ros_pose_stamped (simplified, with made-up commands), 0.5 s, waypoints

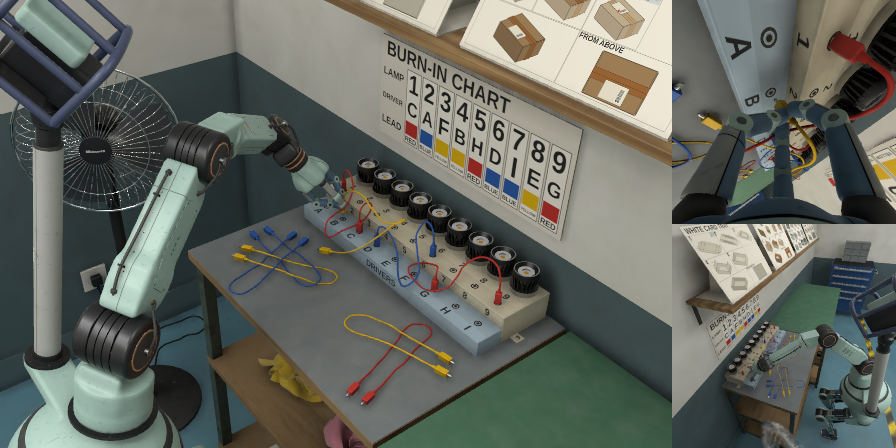R 628 208 87, 52 -35 -78, 65 -42 63, 2, tips 0 -2 143, 12 5 146, -12 4 146. Base. Camera -354 -1086 1161, 49 65 -57, 80 -60 0
pose: {position: {x: 0.6279, y: 0.2081, z: 0.0868}, orientation: {x: 0.828, y: 0.451, z: 0.155, w: 0.296}}
gripper: {position: 0.0025}
thumb: {thumb_x: 0.0000, thumb_y: -0.0019, thumb_z: 0.1433}
index: {index_x: 0.0118, index_y: 0.0051, index_z: 0.1460}
middle: {middle_x: -0.0122, middle_y: 0.0042, middle_z: 0.1459}
base: {forward: 0.0000, left: 0.0000, turn_left: 0.000}

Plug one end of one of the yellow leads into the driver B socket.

pose: {position: {x: 0.6276, y: 0.2078, z: 0.0749}, orientation: {x: 0.826, y: 0.444, z: 0.166, w: 0.306}}
gripper: {position: 0.0085}
thumb: {thumb_x: 0.0000, thumb_y: 0.0095, thumb_z: 0.1358}
index: {index_x: -0.0115, index_y: -0.0060, index_z: 0.1305}
middle: {middle_x: 0.0122, middle_y: -0.0063, middle_z: 0.1294}
base: {forward: 0.0001, left: 0.0000, turn_left: 0.000}
